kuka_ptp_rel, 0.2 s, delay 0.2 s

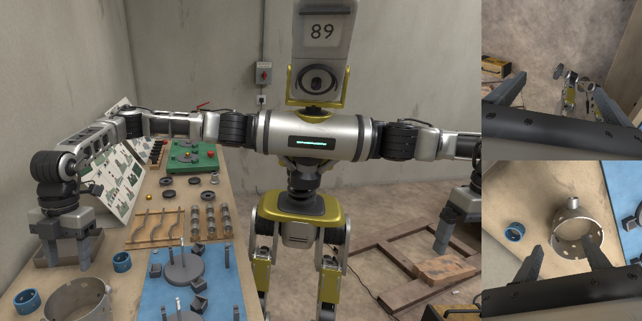R joints 116 80 -117 90 -86 79 5, 436 -486 142, 16 1 -99, -6 100 0, 63. L joints 102 84 -83 134 -76 102 -113, 290 310 205, 0 0 -100, 27 -96 0, 110. Torso joints 430. Base. Camera 803 -48 571, -90 -18 -40, -20 98 1

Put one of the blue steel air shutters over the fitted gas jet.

R: PTP_REL {A1 -4.78, A2 -2.38, A3 0.45, A4 -11.97, A5 5.82, A6 -3.02, A7 -16.24}
